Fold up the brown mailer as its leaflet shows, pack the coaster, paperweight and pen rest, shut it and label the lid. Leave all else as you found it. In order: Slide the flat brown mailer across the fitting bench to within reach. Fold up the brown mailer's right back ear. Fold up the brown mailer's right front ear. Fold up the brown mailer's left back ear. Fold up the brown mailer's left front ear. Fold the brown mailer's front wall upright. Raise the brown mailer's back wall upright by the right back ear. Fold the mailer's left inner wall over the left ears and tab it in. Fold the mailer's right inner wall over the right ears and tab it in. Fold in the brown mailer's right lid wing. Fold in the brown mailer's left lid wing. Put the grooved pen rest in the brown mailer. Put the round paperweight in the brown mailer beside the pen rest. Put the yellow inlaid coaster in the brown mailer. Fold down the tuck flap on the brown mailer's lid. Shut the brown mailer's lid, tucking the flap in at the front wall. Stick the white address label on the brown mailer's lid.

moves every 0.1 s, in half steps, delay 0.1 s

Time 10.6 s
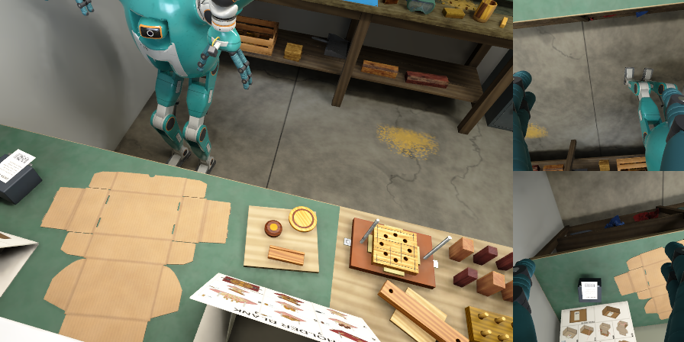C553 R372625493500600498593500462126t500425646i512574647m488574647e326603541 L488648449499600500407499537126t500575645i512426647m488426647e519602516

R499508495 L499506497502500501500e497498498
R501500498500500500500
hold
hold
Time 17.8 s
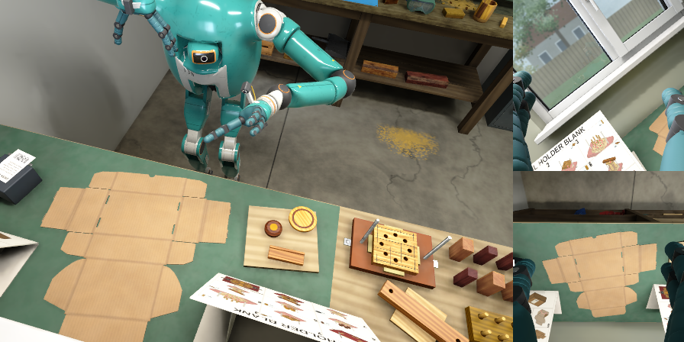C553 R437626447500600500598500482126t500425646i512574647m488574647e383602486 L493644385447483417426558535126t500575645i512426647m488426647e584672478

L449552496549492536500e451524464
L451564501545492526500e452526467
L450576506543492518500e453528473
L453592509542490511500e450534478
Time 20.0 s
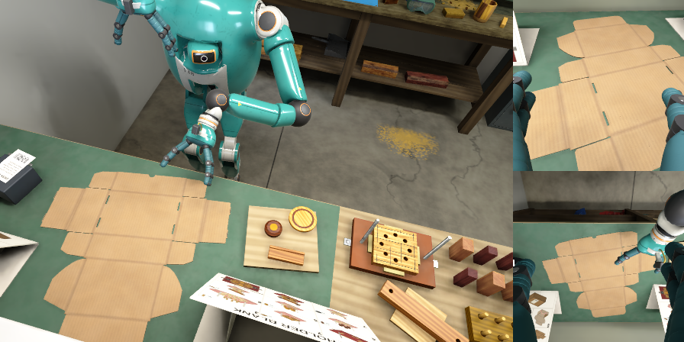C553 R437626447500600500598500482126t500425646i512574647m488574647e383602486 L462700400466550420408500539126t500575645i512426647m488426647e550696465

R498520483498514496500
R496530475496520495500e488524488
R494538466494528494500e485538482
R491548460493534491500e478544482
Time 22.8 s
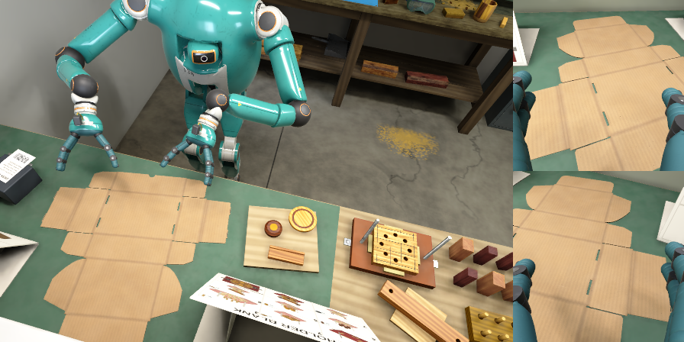C553 R390700403512553416402495483126t500425646i512574647m488574647e344690513 L462700400466550420408500539126t500575645i512426647m488426647e550696465

R491502504497506494500
hold
R500502500
hold
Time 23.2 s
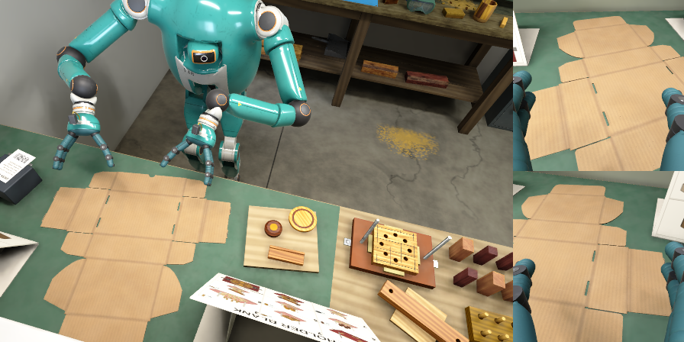C553 R387700404510550414401500488126t500425646i512574647m488574647e344692516 L462700400466550420408500539126t500575645i512426647m488426647e550696466

hold
R501516475503500499500 L498518476504500500500
R502534445507502500500 L495536449507500500500
R503548420510502499500 L492550428510500499500e478492487
R503552409510502499500 L490558418513498498500e469488482
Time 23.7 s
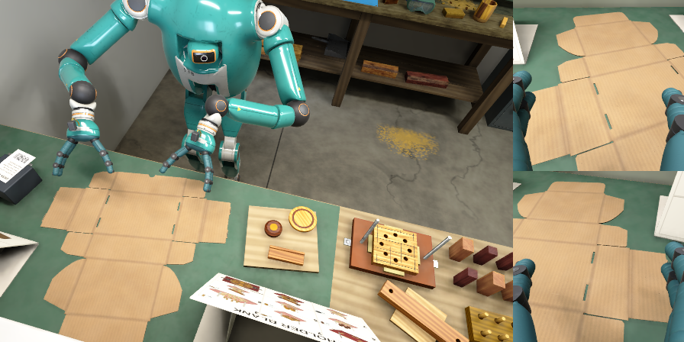C553 R387704398510552415401501489126t500425646i512574647m488574647e347693511 L462704394466552422408499539126t500575645i512426647m488426647e548696465

R502556406513504498500 L491562413513498498500e458488480
R502556406513504498500 L491564413513498498500e452488479
R502552410512502500500 L493556422513498498500e449484479
R501550419512502500500 L493550433511498497500e450484482
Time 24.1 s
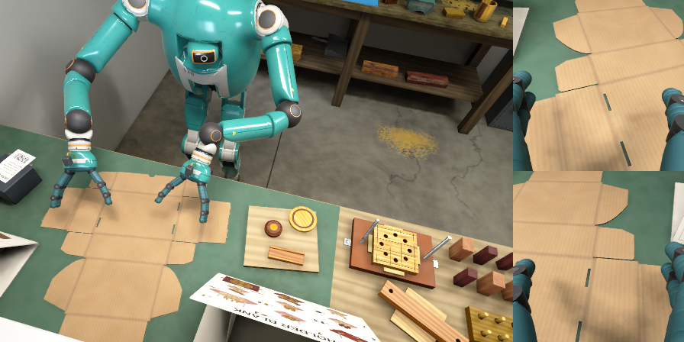C553 R388716378509560420400503491126t500425646i512574647m488574647e360690495 L460718376468560427407497538126t500575645i512426647m488426647e539693460

R502538441507502500500 L493540452507500500500e459488487
R501534466 L497536473e474498496
R499530486 L498530487e486504501
R499532495 L498530496
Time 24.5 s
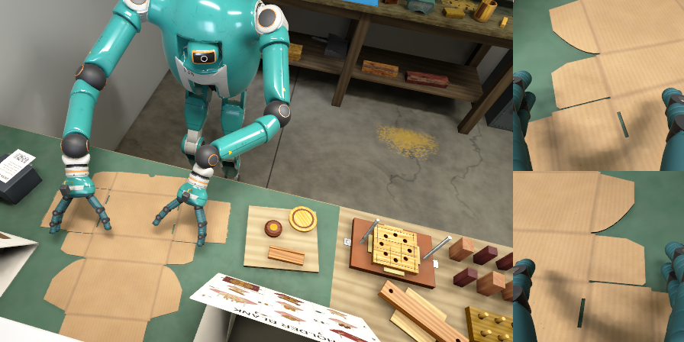C553 R389726365509564424400504492126t500425646i512574647m488574647e373685483 L459728365469565430407495537126t500575645i512426647m488426647e531691458

R499532497 L501530498
R501522498 L501522498
R500512500 L500512500
L499504502
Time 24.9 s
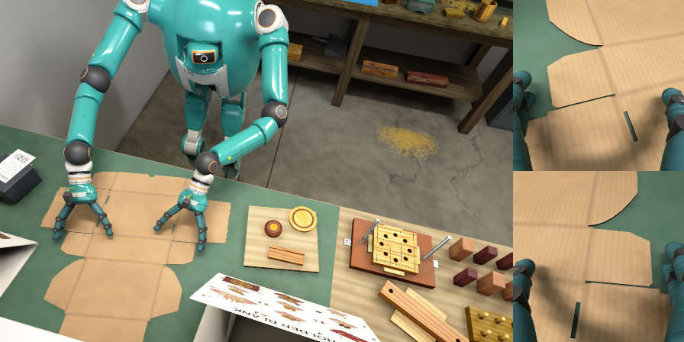C553 R389732364509564424400504492126t500425646i512574647m488574647e377687482 L459734364469564430407495537126t500575645i512426647m488426647e529693459

hold
hold
R500504500 L500506500
R500508500 L500508500
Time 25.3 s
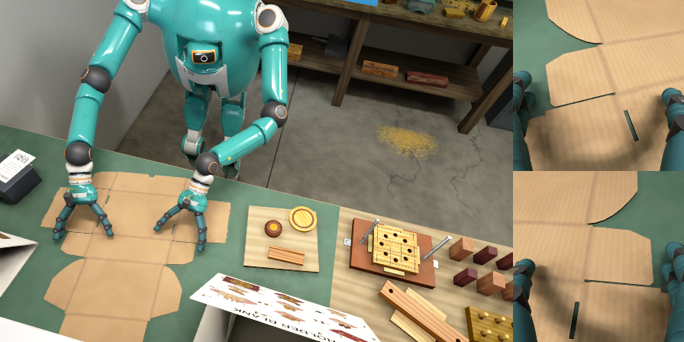C553 R389733364508564424400503492126t500425646i512574647m488574647e377687483 L459734364469564430407495537126t500575645i512426647m488426647e529693459

hold
hold
R512504512 L498506511
R522502525 L499506525
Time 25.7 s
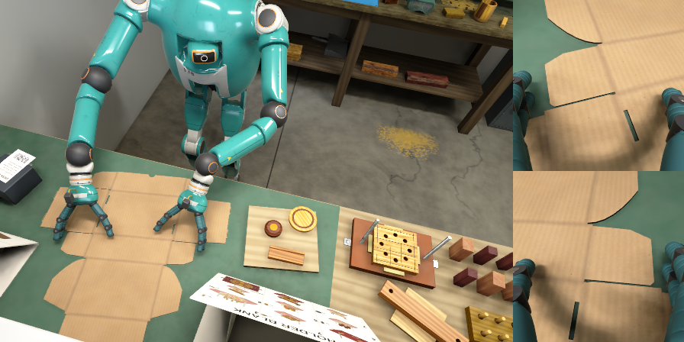C553 R389733364508564424400503492126t500425646i512574647m488574646e377687482 L459735364469564430407496537126t500575645i512426647m488425646e528693459

R524502546501502498500 L504504540502500501500m500502501
R520502565501504498500m500498501 L511504548502502501500
R518502571501504498500e451536555 L513504552m500503501e545518517
R518502571501504498500m500497501 L515504553502502501500
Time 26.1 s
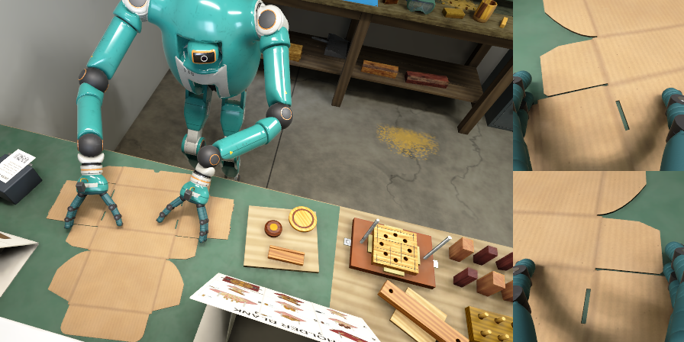C553 R394733375507564424400503493126t500425646i512574647m488576646e370694490 L460735373468564430408497539126t500575645i512426647m488424646e534697462

R517502573501504498500 L515504553502504501500m500503501
R517504573 L513504552m500503501
R518504571501504498500m500498501 L513504552502502501500
R516504572e479522548 L513504552502504501500
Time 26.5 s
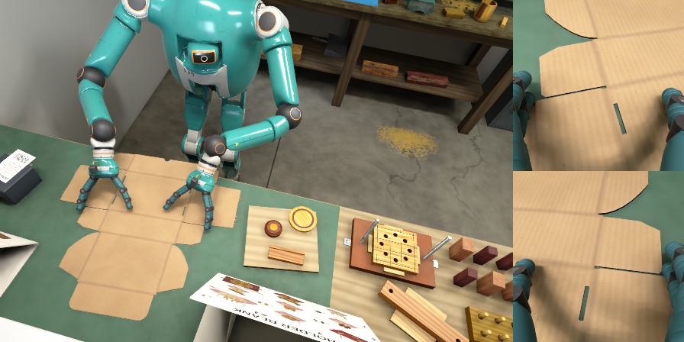C553 R398733391505564423400503496126t500425646i512574647m488574646e363701502 L462735384467564431409497541126t500575645i512426647m488426646e543701466

R517504573501504498500e479520548 L515504553
R517504573501504498500e484522546 L515504553503502502500m500502501
R517504573501504498500e487524546 L515504553503504502500e536508521
R517504570502504497500e490520545 L513504552e533506522
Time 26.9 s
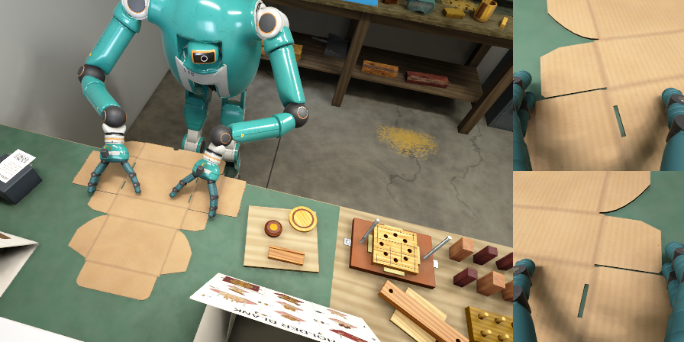C553 R401733406503564423400503498126t500425646i512574647m488574647e358706512 L465735396465564432410497543126t500575645i512426647m488426647e550704471

R517504559e492516537 L511506544502502501500e526506520
R511506544501502498500m500497501e495512527 L507506532
R506506525501502498500 L504504516
R501502510 L501502505
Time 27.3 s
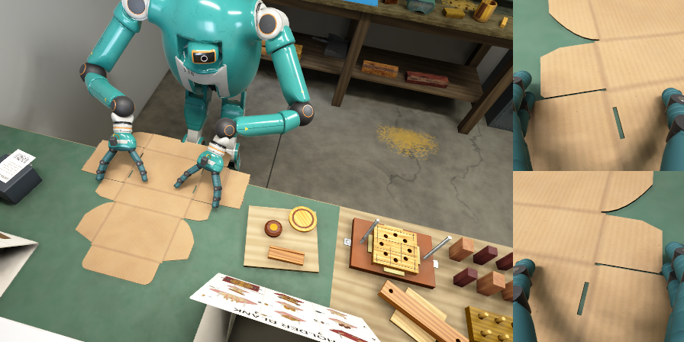C553 R404733417502564423400503500126t500425646i512574647m488574647e357709520 L467735404464564432411497545126t500575645i512426647m488426647e555705475

R494492499 L502492497
R485480494 L502480492
R484472491m500499500 L502472489m500501500
R488474493m500502499 L502474489m500499500
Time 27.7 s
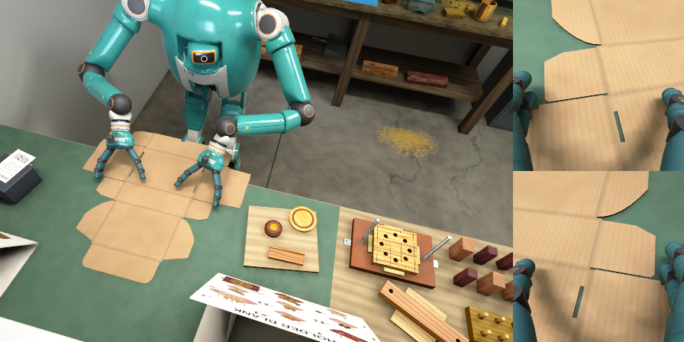C553 R402730417502564423400504500126t500425646i512574647m488572647e355709520 L468732403464565433411496545126t500575645i512426647m488428647e556704475

R491486495 L500484493m500498499
R497496498 L499496497
hold
hold
hold
